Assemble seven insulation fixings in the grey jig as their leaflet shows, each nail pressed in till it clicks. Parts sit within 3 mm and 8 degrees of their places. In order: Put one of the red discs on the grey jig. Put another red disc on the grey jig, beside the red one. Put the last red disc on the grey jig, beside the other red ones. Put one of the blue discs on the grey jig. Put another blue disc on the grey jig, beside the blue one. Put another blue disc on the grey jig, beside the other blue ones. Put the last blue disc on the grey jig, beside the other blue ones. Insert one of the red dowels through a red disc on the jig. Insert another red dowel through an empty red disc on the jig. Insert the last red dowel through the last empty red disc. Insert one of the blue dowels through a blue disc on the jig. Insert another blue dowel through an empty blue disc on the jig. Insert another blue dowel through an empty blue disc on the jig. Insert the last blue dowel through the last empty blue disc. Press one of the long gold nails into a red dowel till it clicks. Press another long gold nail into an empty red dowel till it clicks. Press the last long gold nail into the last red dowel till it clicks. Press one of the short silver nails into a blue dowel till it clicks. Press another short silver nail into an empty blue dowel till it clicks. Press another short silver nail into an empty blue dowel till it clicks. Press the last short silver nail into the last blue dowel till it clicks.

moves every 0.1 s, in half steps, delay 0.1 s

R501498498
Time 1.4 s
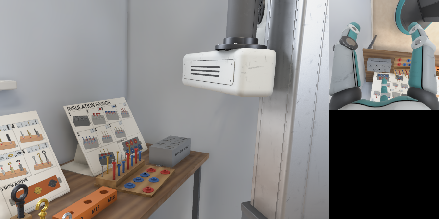C509 R578521529500600500404500473158t500410647i585472647m553573647r447573647l415472647e573386458

B500499503
B501497510
B502493520
B504490530
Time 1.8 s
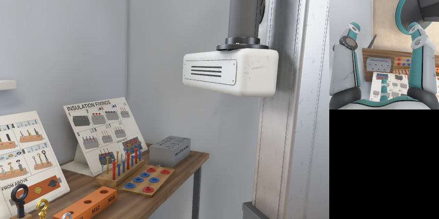C509 R574521530500600500405500470158t500410647i585472647m553573647r447573647l415472647e572386459

B505487539
B505484548
B506481556
B508479563
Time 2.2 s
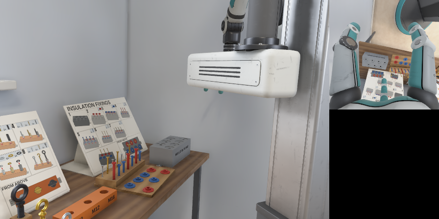C509 R562521533500600500410500456158t500410647i585472647m553573647r447573647l415472647e570386462

B509477568
B509476573
B509475577
B510474579
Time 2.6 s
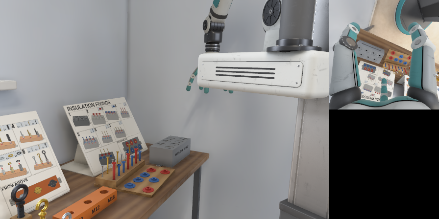C509 R543521535500600500422500438158t500410647i585472647m553573647r447573647l415472647e566386467

B510474579
B510474578
B510474577
B509476574
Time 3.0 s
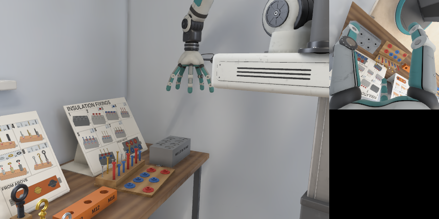C509 R522521531500600500439500421158t500410647i585472647m553573647r447573647l415472647e560386471

B508478569
B508479563
B507481556
B506484549
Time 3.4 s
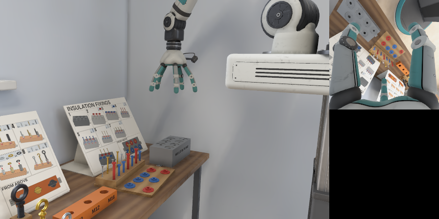C509 R505521525500600500456500410158t500410647i585472647m553573647r447573647l415472647e555386473

B504486541
B503489531
B502493521
B501497511
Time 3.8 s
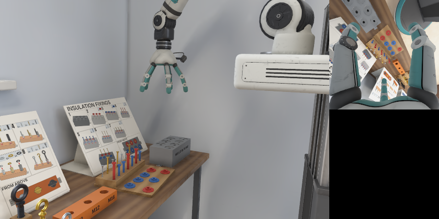C509 R498521521500600500464500407158t500410647i585472647m553573647r447573647l415472647e553386474

hold
hold
hold
hold
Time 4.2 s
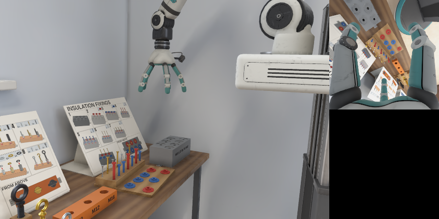C509 R497521520500600500465500406158t500410647i585472647m553573647r447573647l415472647e552386474

R505508485500512500500t500502500i498501500m499499500r501499500l502501500
R508518471500524500500t500505500i495502500m497496500r503496500l505502500
R509524462500530500500t500508500i492503500m495493500r505493500l508503500
R510526458500532500500t500510500i491503500m494492500r506492500l509503500
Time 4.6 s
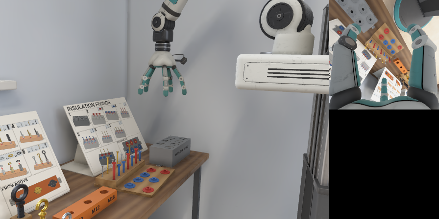C509 R498524515501600500452500412154t500415647i580474647m550569647r450569647l420474647e552386473

R510528458501532502500t500510500i490503500m494491500r506491500l510503500
R512528459501532502500t500508500i490503500m494491500r506491500l510503500
R511528457498534501500t500506500i490503500m494491500r506491500l510503500
R510526458498534501500t500505500i490503500m494491500r506491500l510503500
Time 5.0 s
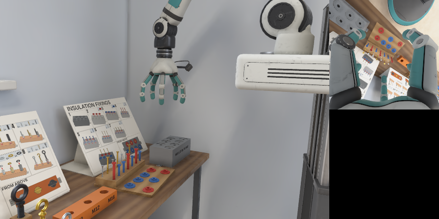C509 R500531505500600500431500428129t500426647i569478647m542558647r458558647l431478647e550386471

R508522465500528500500t500506500i490503500m493491500r507491500l510503500
R507516474500520500500t500507500i490503500m493491500r507491500l510503500
R505508485500510500500t500508500i490503500m494492500r506492500l510503500
Rt500508500i496501500m497497500r503497500l504501500
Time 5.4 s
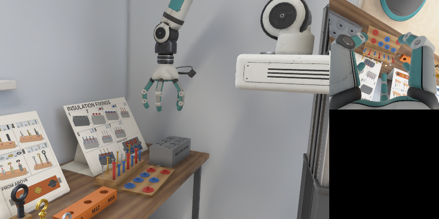C509 R501535499500600500420500439107t500434647i557481647m535548647r465548647l443481647e548387470

Rt500508500i496502500m498497500r502497500l504502500
Rt500504500i500500499m500499500r500499500l500500499
Rt500504499i488504498m493489498r507489498l512504498
Rt500500499i499500500m499499500r501499500l501500500
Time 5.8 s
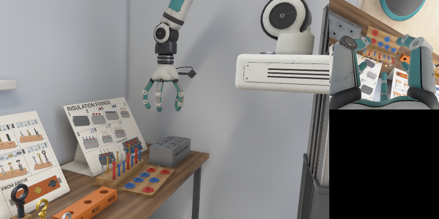C509 R501535499500600500421500439096t500441647i553483646m533544647r467544647l447483646e548387470

Rt500503500
Ri504499501l496499501
hold
hold
R504498500
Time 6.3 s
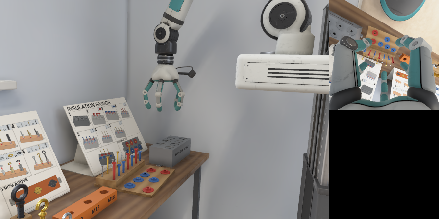C509 R501535499500600500421500439094t500444647i553483647m532544647r468544647l447483647e548387470

hold
R504498500
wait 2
R505518507t500502500i498500500m499498500r501498500l502500500
R506542515500496500500t500505500i495501500m497496500r503496500l505501500
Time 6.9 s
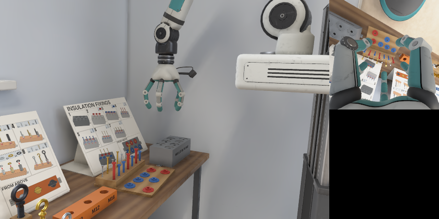C509 R501535499500600500421500439094t500444647i553483647m532545647r468545647l447483647e547387471

R507564523500492500500t500509500i492503500m495493500r505493500l508503500
R508576527500492500500t500511500i490504500m494491500r506491500l510504500
R510586531501492502500t500511500i489504500m493490500r507490500l511504500
R510588531501490502500t500511500i488504500m493490500r507490500l512504500
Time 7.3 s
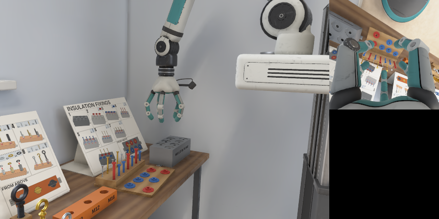C509 R502550505501600500424500435076t500454647i545486647m527537647r473537647l455486647e537397481

R510590531500490500500t500511500i488504500m493490500r507490500l512504500
R510588531500490500500t500512500i488504500m493490500r507490500l512504500
R509578529501492502500t500506499i495501499m497496499r503496499l505501499
R507566523501494502500t500509497i488503496m492490496r508490496l512503496
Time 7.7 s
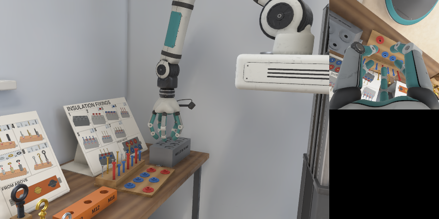C509 R504570511501600499429500430049t500468647i531490647m519526647r481526647l469490647e528412493

R506548517503496501500t500502500i498500500m498498500r502498500l502500500
R504532511503496501500t500502500i498501500m499499500r501499500l502501500
R504514505t500509497i488504495m492489495r508489495l512504495
R503502501500500500500t500500501i500500501m500500501r500500501l500500501
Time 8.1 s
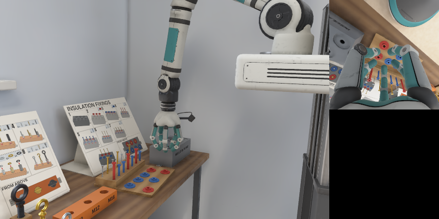C509 R505580515500600500431500427040t500472646i527491646m516523646r484523646l473491646e526419497

Rt500502500i497501499m498497499r502497499l503501499
Rt500508497i489504495m493491495r507491495l511504495
Rt500499501i503499502m502503502r498503502l497499502
hold
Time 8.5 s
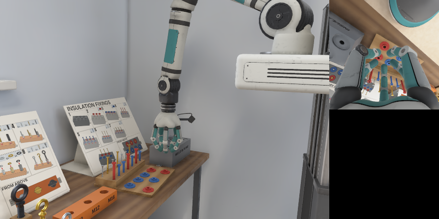C509 R505580515500600500431500427022t500479644i518494643m511515643r489515643l482494643e526419497

Rm506508504r494508504
Rt500497501
R502502499
R499520498
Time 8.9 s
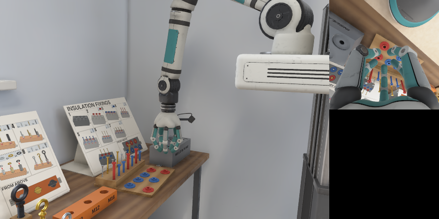C509 R505580515500600500431500427036t500474647i525492647m515521647r485521647l475492647e526419497

R499540498
R500556500
R502564499
R502558499
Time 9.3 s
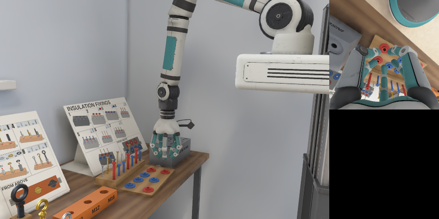C509 R504590515500600500431500427037t500473647i525492647m516522647r484522647l475492647e521430501

R502546499
R502530499
R502518499
R500512500
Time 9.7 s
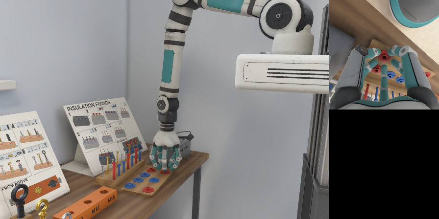C509 R504600515500600500431500427037t500473647i525492647m516522647r484522647l475492647e519437502

R502510499
R502504499
hold
hold
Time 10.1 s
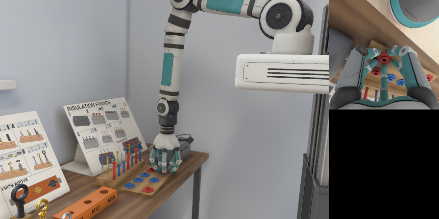C509 R504601515500600500431500427037t500473647i525492647m516522647r484522647l475492647e519438503

R502502499
R502506499
R502506499
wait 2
R502508499
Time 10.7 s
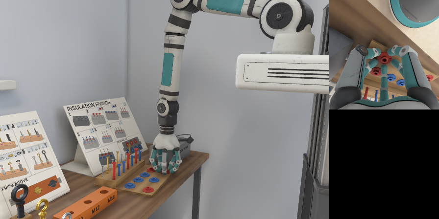C509 R504601515500600500431500427037t500473647i525492647m516522646r484522646l475492647e519439503

Rt500502500i498500500m499499500r501499500l501500500
Rt500505500i495501500m497496500r503496500l504501500
hold
Rt500502499i496501499m498497499r502497499l504501499
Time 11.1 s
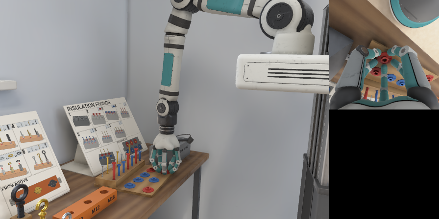C509 R504601515500600500431500427031t500477647i523493646m514519646r486519646l477492647e519439503

Rt500504498i493502497m496494497r504494497l508503497
Rt500505498i493503497m495494497r505493497l508503497
R504504499
R504490499
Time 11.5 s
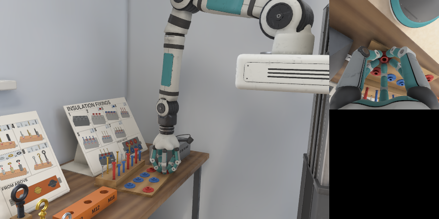C509 R504602515500600500431500427026t500480645i521493646m513517646r487517646l480493646e519439503

R504470499
R502438499
R501416504
R500408517
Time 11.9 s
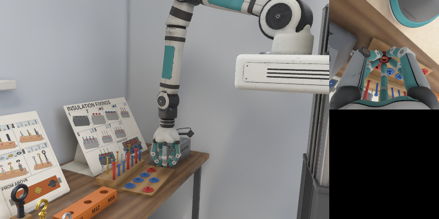C509 R504590515500600500431500427025t500480645i521493646m513517646r487517646l480493646e522428500

R497412537
R493442571
R490476596
R488494608
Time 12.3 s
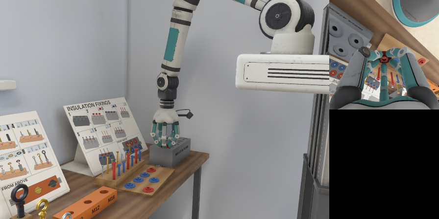C509 R503577529500600500431500427025t500480645i521493646m513517646r487517646l480493646e530420502

R490498607
R491498600
R491500589
R493506565
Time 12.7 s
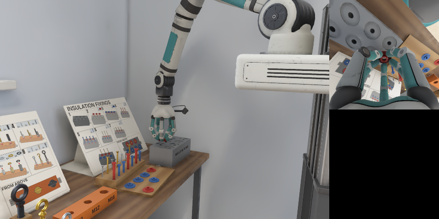C509 R500577551500600499431500427025t500480645i521493646m513517646r487517646l480493646e533427510

R496510540
R499506520
hold
hold
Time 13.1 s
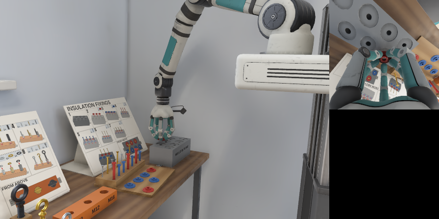C509 R499579557500600500431500427025t500480645i521493646m513517646r487517646l480493646e533431513

R501498497
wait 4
R501498497
R499498496
hold
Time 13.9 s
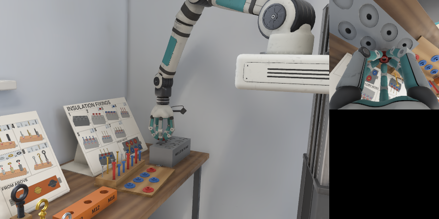C509 R499579557500600500431500427025t500480645i521493646m513517646r487517646l480493646e533431513

hold
hold
R501514497
R500530496
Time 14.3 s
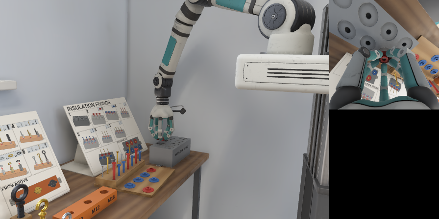C509 R499580557500600500431500427025t500480645i521493646m513517646r487517646l480493646e533432513

R499528496
R500518496
R501508497t500500499i497501498m498498498r502498498l503501498
Rt500496501i501500500m501502500r499502500l498500500
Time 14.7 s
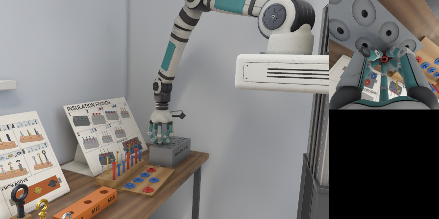C509 R499585556500600500431500427025t500480645i521493646m513517646r487516646l480493646e532435514

Rt500493501i505499500m503505501r497505500l495499500
Ri505499501r497506501l494499501
Rt500493502i506498501m504506502r496506501l494498501
R503496497t500494502i505499502m504505502r497505502l494498502
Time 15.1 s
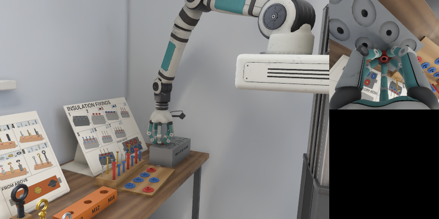C509 R498584556500600500431500427034t500475646i524492646m514520646r485521646l477492646e532435514

R501478491i505499501m503504501l495498501
R498460479i501500501m502503501r500501501l498500501
R490462446500496500500t500501500i499500500m500499500r501499500l501500500
R482480415500492500500
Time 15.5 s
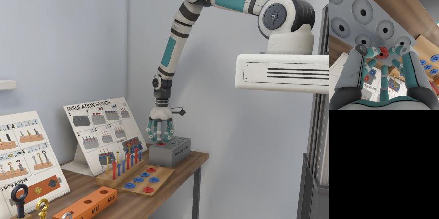C509 R497579551500600500432500427042t500471647i527491647m517524647r484523647l473491647e531429510

R478492397500490500500m499498499
R479496395500490500500
R480498403500492500500
R484502414498492501500
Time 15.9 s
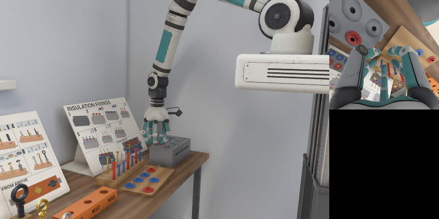C509 R492578529500600501437501422038t500472647i526492647m516522646r484522647l474491647e525423500

R488508436
R493514460
R497510482
hold
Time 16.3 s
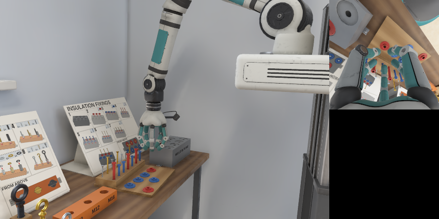C509 R490580519500600500439500421038t500472647i526492647m516522646r484522647l474491647e521423495

hold
R503498501
hold
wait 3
R503500501
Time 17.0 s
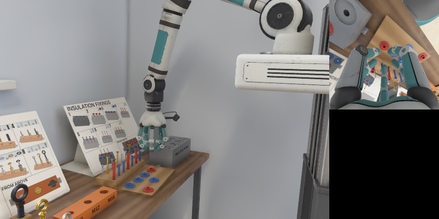C509 R490580519500600500439500421038t500472647i526492647m516522646r484522647l474491647e521423495

hold
hold
hold
R502522499
R502548499
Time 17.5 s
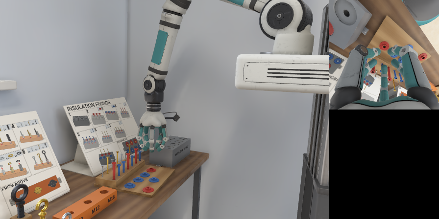C509 R490581519500600500439500421038t500472647i526492647m516522646r484522647l474491647e521425496

R502568499
R502574499
R502566499
R502550499
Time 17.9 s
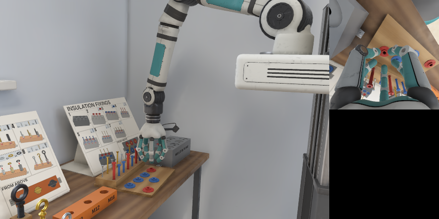C509 R490596519500600499439500421038t500472647i526492647m516522646r484522647l474491647e516438499

R502532499
R502518499
hold
Rt500502500i498501500m499500501r501498500l502501500
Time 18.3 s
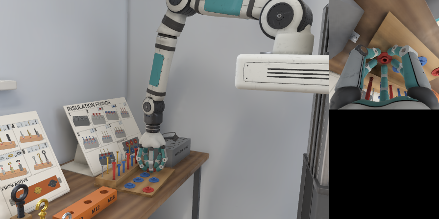C509 R490601519500600500439500421038t500473647i526492647m516522646r485522647l474491647e515442500

Rt500505500i495502500m497497501r503496500l505502500
Rm497497500
Rt500502499i498500499m498498499r501498499l502501499
R504508499t500504498i494502497m495494497r504494497l506502497
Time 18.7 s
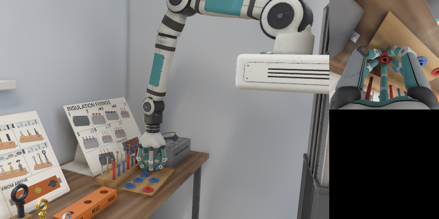C509 R490601519500600500439500421031t500477647i522493647m515520647r486520647l478493647e515442500

Rt500506497i492502496m495493496r505492496l508503496
R504502499
R504488499t500503499
R504468499m496495498
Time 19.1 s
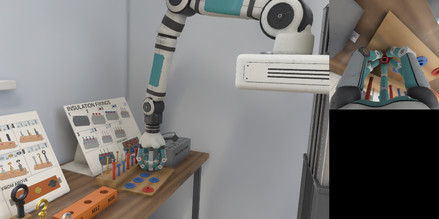C509 R490601519500600500439500421025t500481644i521492645m513518645r488517646l480493645e515441500

R503440501
R503418503
R508408514
R512412532
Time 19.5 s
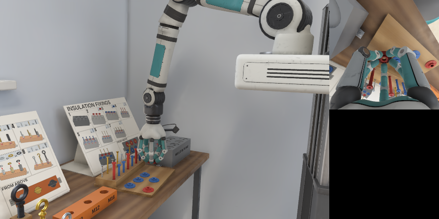C509 R490588520499600500439500421025t500480645i521492646m513517646r488517646l480493646e520427498

R520442563
R527474588
R530492600
R530496602
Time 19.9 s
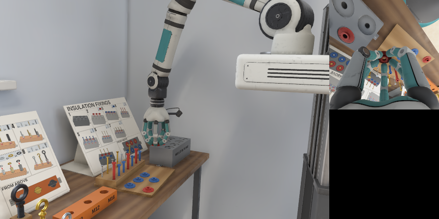C509 R495577535500600499439499421025t500480645i521492646m513517646r488517646l480493646e529424504

R530498602
R532500599
R529498594502500499500
R525500582
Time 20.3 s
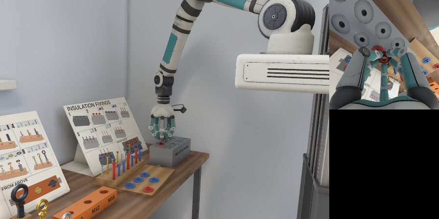C509 R501577557500600499439499421025t500480645i521492646m513517646r488517646l480493646e536430514

R518506559
R512510536
R506506517
hold
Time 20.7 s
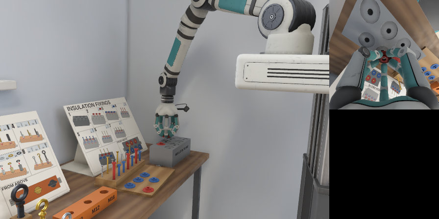C509 R505579569500600499439499421025t500480645i521492646m513517646r488517646l480493646e538434518

hold
hold
hold
hold
